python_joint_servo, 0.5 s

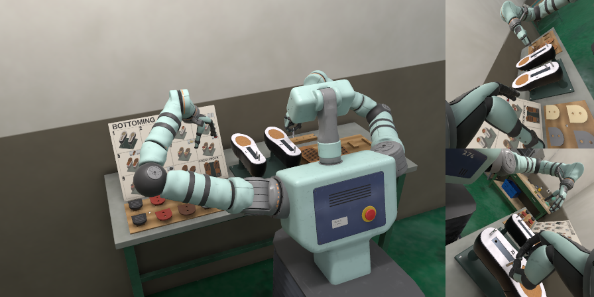R joints 94 58 -38 109 -100 100 131, 459 -69 195, 1 -1 -100, -7 100 -1, 0, tips 15 31 90, 16 45 92, 6 37 55. L joints 67 110 -18 114 -74 87 138, 435 286 249, 0 0 -100, -58 82 0, 81, tips 13 10 103, 18 -89 104, 3 -90 105. Torso joints 117. Base. Camera -710 601 913, 82 -27 -51, -33 -94 -4
right.servo_j([1.632, 1.006, -0.659, 1.911, -1.737, 1.752, 2.293])
right.gripper.move(0.000)
right.move_thumb(0.015, 0.031, 0.090)
right.move_index(0.016, 0.045, 0.092)
right.move_middle(0.006, 0.037, 0.055)
left.servo_j([1.171, 1.916, -0.309, 1.997, -1.293, 1.521, 2.413])
left.gripper.move(0.081)
left.move_thumb(0.013, 0.010, 0.103)
left.move_index(0.018, -0.089, 0.104)
left.move_middle(0.003, -0.090, 0.105)
torso.move(0.117)
base.move(0.000, 0.000, 0.000)

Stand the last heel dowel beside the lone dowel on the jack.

right.servo_j([1.632, 0.946, -0.666, 1.966, -1.740, 1.726, 2.347])
right.move_thumb(0.016, 0.034, 0.088)
right.move_index(0.017, 0.042, 0.090)
right.move_middle(0.006, 0.037, 0.056)
left.servo_j([1.170, 1.918, -0.309, 1.997, -1.290, 1.518, 2.412])
